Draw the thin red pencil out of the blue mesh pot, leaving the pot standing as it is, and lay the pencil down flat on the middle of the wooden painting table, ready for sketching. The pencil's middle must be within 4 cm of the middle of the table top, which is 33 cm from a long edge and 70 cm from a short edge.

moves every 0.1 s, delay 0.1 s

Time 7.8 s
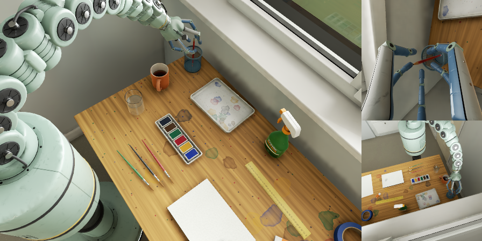C560 R519707462557577527419549531048t500470692i529491691m518524691r482524692l471491691e453611407

hold
hold
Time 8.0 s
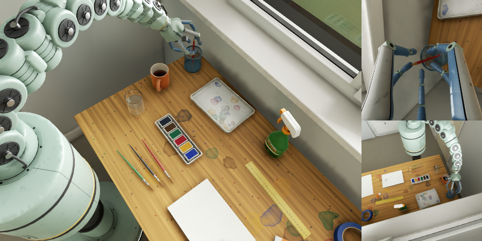C560 R519708462557577528419549531048t500470692i529491691m518524691r482524692l471491691e453612407

hold
Rt500503500i498501500m499498500r502498500l502501500
Rt500506500i496501500m497497500r503496500l504501500
Ri496501500r503496500l504501500
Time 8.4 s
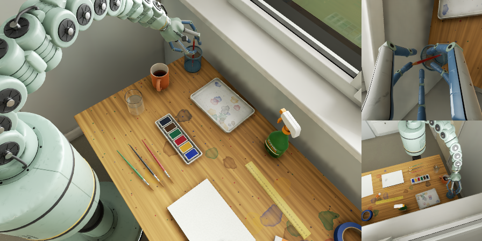C560 R519708462557577528419549531045t500472692i527491691m517523691r483523692l472491691e453612407

Rt500505500i496501500m497497500r503496500l504501500
Rt500505500i496501500m498497500r503496500l504501500
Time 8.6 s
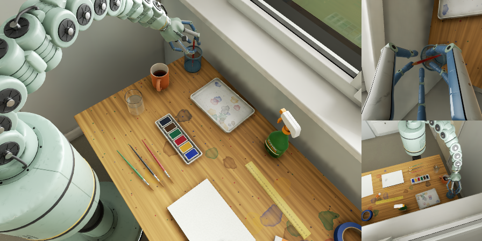C560 R519708462557577528419549531037t500476692i524492691m515521691r486520692l476492691e453612407

Rt500505500i496501500m498497500r503496500l504501500
Rt500505500i496501500m498497500r503496500l504501500
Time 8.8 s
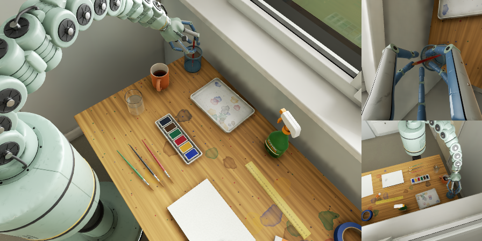C560 R519708462557577528419549531032t500479692i522493691m514519691r487518692l478493691e453612407

Rt500505500i496501500m498497500r503496500l504501500
Rt500505500i496501500m498497500r503496500l504501500
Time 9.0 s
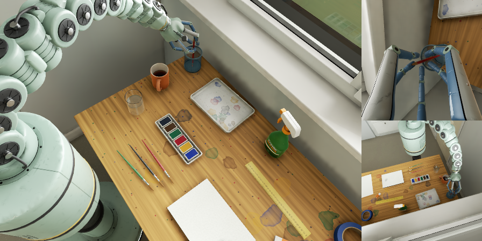C560 R519708462557577528419549531027t500482692i520494691m513517691r489515692l480493691e453612407

Rt500505500i496501500m498497500r503496500l504501500
Rt500505500i496501500m498497500r503496500l504501500
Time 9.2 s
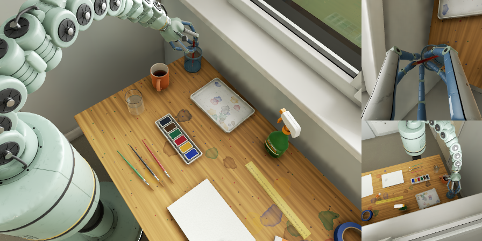C560 R519708462557577528419549531021t500486692i517494691m511516691r491513692l482494691e453612407

Rt500505500i496501500m498497500r503496500l504501500
Rt500505500i496501500m498497500r503496500l504501500
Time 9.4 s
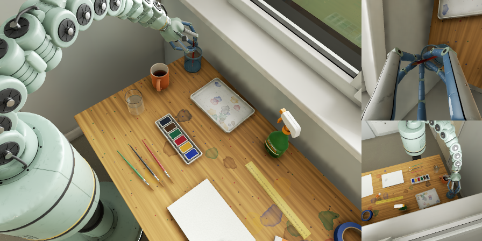C560 R519708462557577528419549531014t500490692i514495691m510513691r493510692l485495691e453612407

Rt500505500i496501500m498497500r503496500l504501500
Rt500505500i496501500m498497500r503496500l504501500
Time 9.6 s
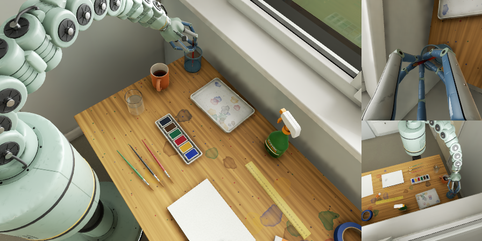C560 R519708462557577528419549531010t500492692i513496691m509512691r494508692l487496691e453612407

Rt500501499i496501500m497496500r500499499l504501500
Rt500500499i496501500m500501500r500500499l504501500
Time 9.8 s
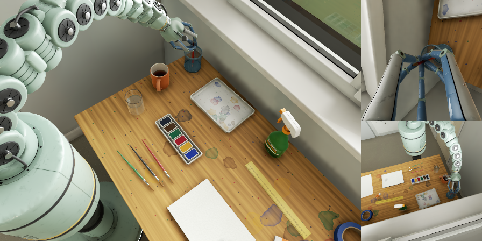C560 R519708462557577528419549531008t500493693i511497691m508511692r495508692l489496691e453612407

Ri495502500l505502500
Ri495502500l505502500
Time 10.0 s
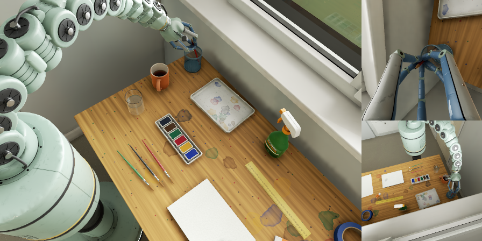C560 R519708462557577528419549531008t500492692i510497692m508511692r494508692l490497692e453612407

Ri494502499l506502499
Rt500502499i496501498m499498499r501498499l504501498
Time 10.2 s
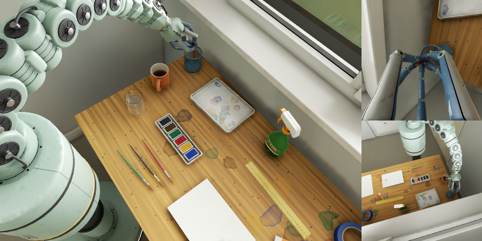C560 R519708462557577528419549531010t500492692i508497693m509512691r494508692l492497693e453612407

Rt500506497i490503495m495493497r505493496l509503495
Rt500503500i497501499m499498500r500499500l505502499
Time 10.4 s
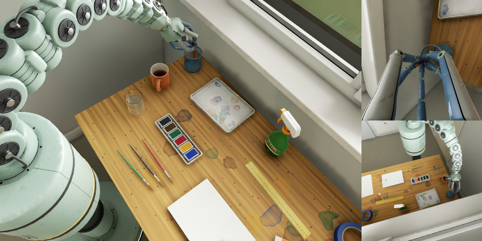C560 R519708462557577528419549531009t500492691i508497692m508511691r494508691l492497692e453612407

Rt500504501i498500500m501501501l506502500
Rt500503499i494502498m498498499r502497499l505502498
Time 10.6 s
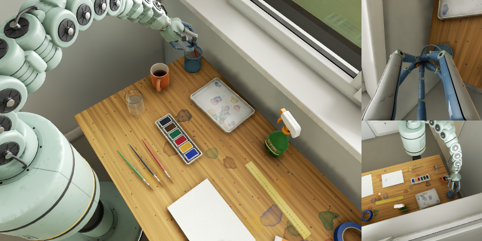C560 R519708462557577528419549531008t500493692i508497692m507510691r494508691l492497693e453612407

Rt500507496i487504494m494492496r507491495l512504494
Rt500511493i482506491m491487493r510486492l517506490
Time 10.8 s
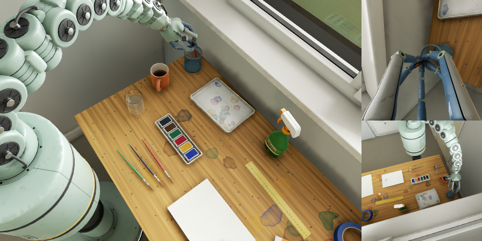C560 R519708462557577528419549531007t500493692i508497693m507510691r494508691l492498693e453612407

hold
Rm493490495l516505492
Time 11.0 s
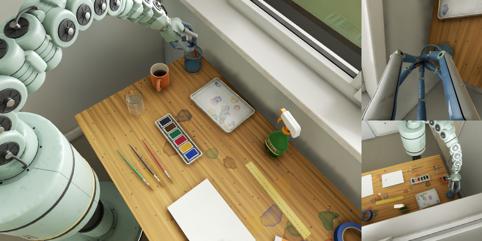C560 R519708462557577528419549531004t500493691i507498692m506508690r495507690l493498692e453612407

R498495499r508488494
R495488497
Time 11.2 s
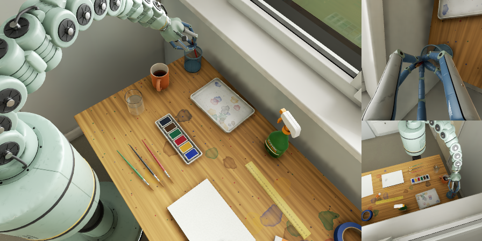C560 R519707462557577528419549531004t500493691i507498692m506508689r495507690l493498691e452611407

R493480495
R492476494m493491496
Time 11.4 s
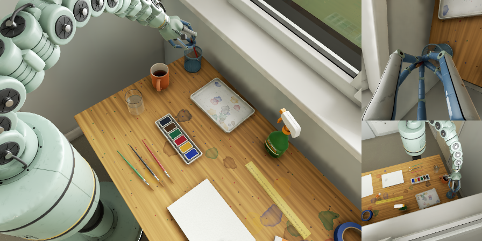C560 R517704462557577528419549531004t500494691i507498692m506508689r495507690l493498691e452609407

R490471493
R490464493
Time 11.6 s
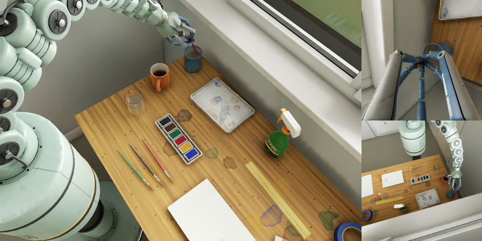C560 R516698461557577529419549531004t500494691i507498692m506508690r495507690l493498691e450604406

R490464492
R491466494
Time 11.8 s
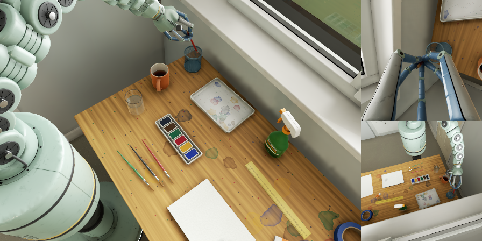C560 R513690459558576529419549531004t500494691i507498692m506508690r495507690l493498691e448596404

R492473496r508488494
R494479496r508488494
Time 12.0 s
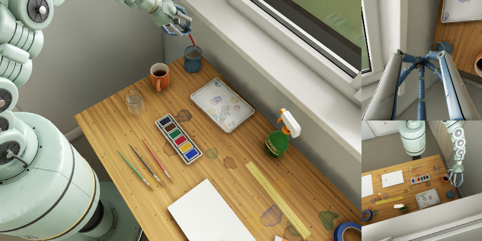C560 R512683458558576529419549531004t500494691i507498692m506508690r495507690l493498691e446589403

R496489497r508488494
Rr508488494
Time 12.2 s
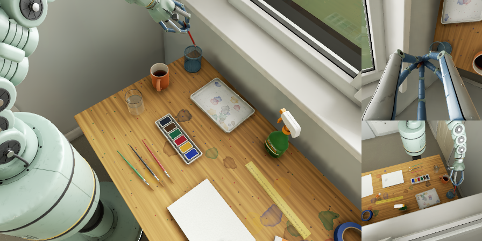C560 R510679457557577528419549531004t500494691i507498692m506508690r495507690l493498691e444584402

Rm493491495r508488494
Rm493491495r508488494
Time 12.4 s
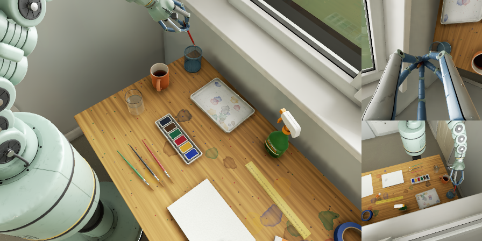C560 R510679457557577528419549531004t500494691i507498692m506508690r495507690l493498691e444584402

R501500499500501500500m493491495r508488494
R503500490500504501500r508488494
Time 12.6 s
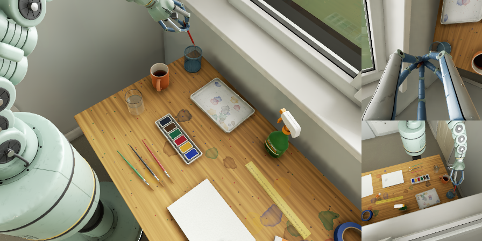C560 R510679457557577528419549531004t500494691i507498692m506508690r495507690l493498691e444584402

R506500479501507501500r508488494
R510499468502511501500m493491495r508488494
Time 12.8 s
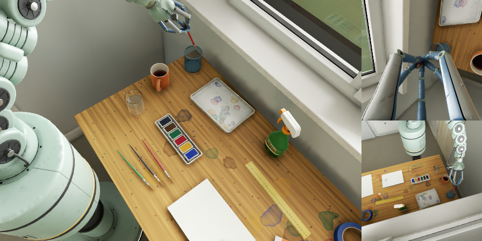C560 R511679454558578526419548534004t500494691i507498692m506508690r495507690l493498691e444584401

R513499461502515502500m493491495r508488494
R514502453502517502500m492492495r508488494
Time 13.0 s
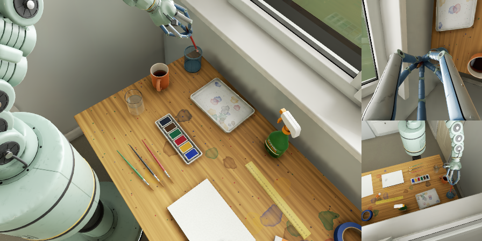C560 R514679447559577522423547542004t500494691i507498692m506508690r495507690l493498691e444582399

R514502450502518502500m492492495r507488494
R516501448502519502500m492492495r507488494
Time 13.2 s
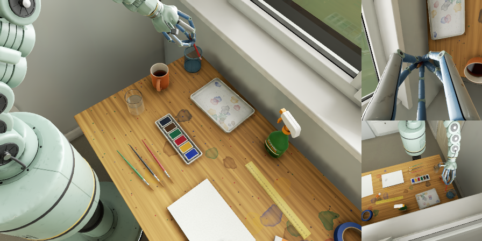C560 R517679436561578516428545553004t500494691i507498692m506508690r495507690l493498691e445580396

R516502448502520502500m492492495r507488494
R516502449503520502500m492492496r507487494
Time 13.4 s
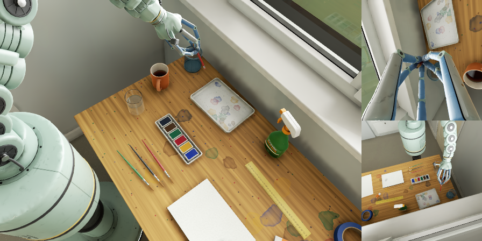C560 R520679425562578509436543563004t500494691i507498692m506508690r495507690l493498691e446579393

R515502449503519502500m492492496r507487494
R516503448502519501500m492492495r507487494
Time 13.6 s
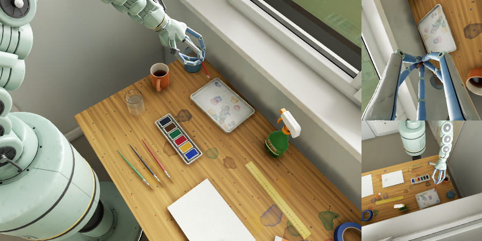C560 R523680413562579503445540573004t500494691i507498692m506508690r495507690l493498691e448578390

R516503448502519501500m492492495r507487494
R516502449503520501500m492492495r507487494
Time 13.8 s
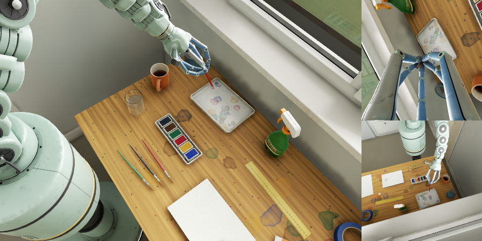C560 R527681401561579496455539580004t500494691i507498692m506508690r495507690l493498691e451577387

R517502449503520501500m492492495r507487494
R517504449502519500500m492492495r507487494
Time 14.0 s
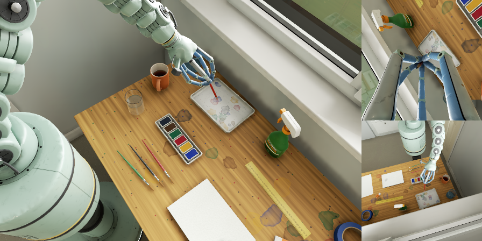C560 R531681387559580488470535589004t500494691i507498692m506508690r495507690l493498691e457576381

R516505449502519500500m492492495r507487494
R516504448503519500500m492492496r507487494
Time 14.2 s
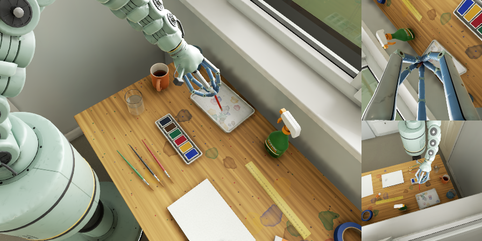C560 R534682379557580483479534592004t500494691i507498692m506508690r495507690l493498691e459577379

R517504448503519499500m492492496r507487494
R517505448502519499500m492492496r507487494
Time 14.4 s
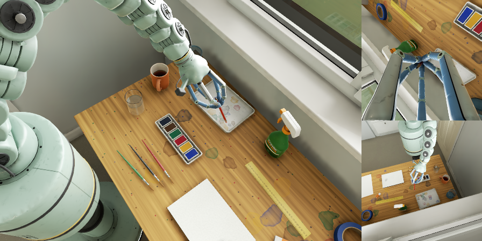C560 R537683367554581477493532595004t500494691i507498692m506508690r495507690l493498691e464577374

R516506448502519499500m492492495r507487494
R516506448503519499500m492492495r507487494
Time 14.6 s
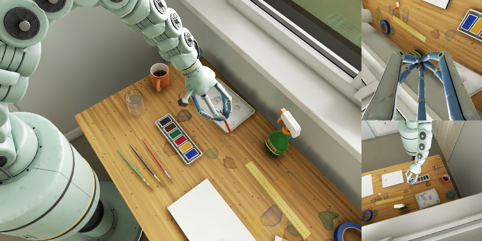C560 R540684355551581471506530595004t500494691i507498692m506508690r495507690l493498691e469578370

R517507449503519498500m492492495r507487494
R517508450502518498500m492492495r507487494
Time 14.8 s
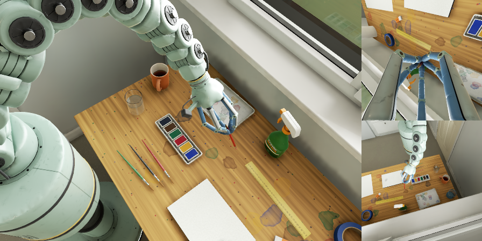C560 R543685344547582466520528594004t500494691i507498692m506508690r495507690l493498691e475579364

R516509449502518498500m492492495r507487494
R516510448502519498500m492492495r507487494
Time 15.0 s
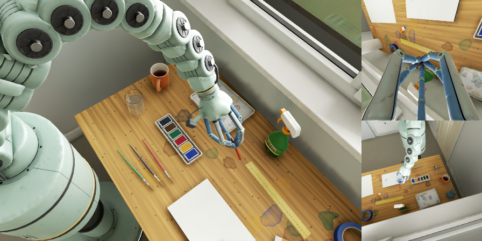C560 R547688330541582460536525590004t500494691i507498692m506508690r495507690l493498691e483582354

R517511449502519498500m492492496r507487494
R517514451502518497500m492492496r506487494
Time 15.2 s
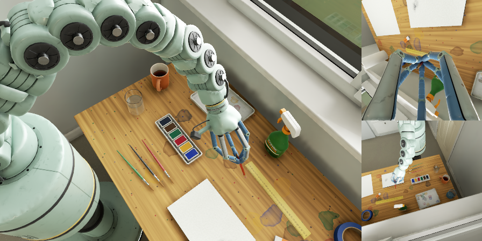C560 R550689321537582457546524586004t500494691i507498692m506508690r495507690l493498691e486583351

R516516450502517497500m491493496r506487494
R517518453502516497500m491492495r506487494
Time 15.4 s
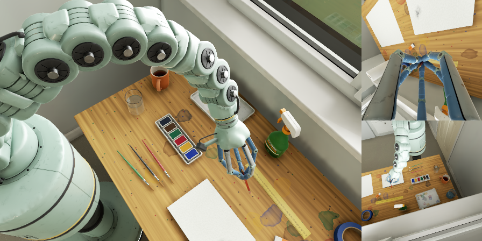C560 R554693307531583453560521577004t500494691i507498692m506508690r495507690l493498691e495589340

R514523456502515497500m491492495r507487494
R512527465501513497500m491492495r506487494
